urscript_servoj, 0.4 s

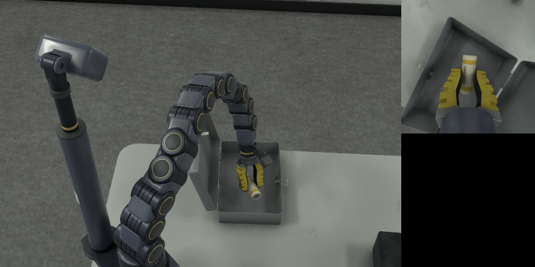R joints -11 19 -10 21 -5 19 -42, 388 79 74, -17 -37 -91, -95 32 5, 20. Camera -276 -589 1277, 41 54 -73, 78 -62 -3
servoj([-0.1990, 0.3400, -0.1742, 0.3614, -0.0849, 0.3281, -0.7302])
rq_move(198)

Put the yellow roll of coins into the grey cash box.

servoj([-0.1948, 0.3505, -0.2094, 0.3959, -0.1124, 0.2423, -0.7516])
rq_move(227)
